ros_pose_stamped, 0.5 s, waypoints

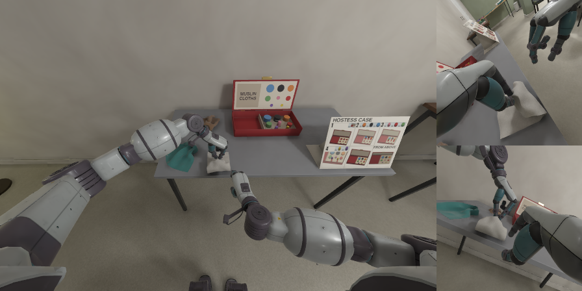R 473 -71 79, 51 17 -85, 86 0 51, 24, tips 21 27 153, 22 89 154, 8 54 93. L 624 1 92, -1 0 -100, -1 100 0, 0, tips 21 -46 154, 26 -67 156, 9 -56 79. Base. Head 0 48. Camera 127 0 732, 67 0 -74, 0 -100 0
right_pose: {position: {x: 0.4727, y: -0.0713, z: 0.0787}, orientation: {x: 0.665, y: 0.694, z: 0.246, w: 0.129}}
right_gripper: {position: 0.0242}
right_thumb: {thumb_x: 0.0214, thumb_y: 0.0271, thumb_z: 0.1527}
right_index: {index_x: 0.0223, index_y: 0.0894, index_z: 0.1544}
right_middle: {middle_x: 0.0085, middle_y: 0.0541, middle_z: 0.0926}
left_pose: {position: {x: 0.6244, y: 0.0009, z: 0.0924}, orientation: {x: 0.004, y: -1.000, z: 0.000, w: 0.003}}
left_gripper: {position: 0.0000}
left_thumb: {thumb_x: 0.0212, thumb_y: -0.0464, thumb_z: 0.1536}
left_index: {index_x: 0.0258, index_y: -0.0667, index_z: 0.1556}
left_middle: {middle_x: 0.0087, middle_y: -0.0561, middle_z: 0.0788}
base: {forward: 0.0000, left: 0.0000, turn_left: 0.000}
head: {pan: 0.000, tilt: 0.837}

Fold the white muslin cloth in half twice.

right_gripper: {position: 0.0244}
right_thumb: {thumb_x: 0.0215, thumb_y: 0.0270, thumb_z: 0.1527}
right_index: {index_x: 0.0222, index_y: 0.0894, index_z: 0.1543}
right_middle: {middle_x: 0.0085, middle_y: 0.0538, middle_z: 0.0923}
left_pose: {position: {x: 0.6612, y: 0.0008, z: 0.0817}, orientation: {x: 0.004, y: -1.000, z: 0.000, w: 0.002}}
left_thumb: {thumb_x: 0.0227, thumb_y: -0.0600, thumb_z: 0.1492}
left_index: {index_x: 0.0274, index_y: -0.0530, index_z: 0.1508}
left_middle: {middle_x: 0.0087, middle_y: -0.0562, middle_z: 0.0788}
base: {forward: -0.0002, left: 0.0000, turn_left: 0.000}
head: {pan: 0.002, tilt: 0.836}
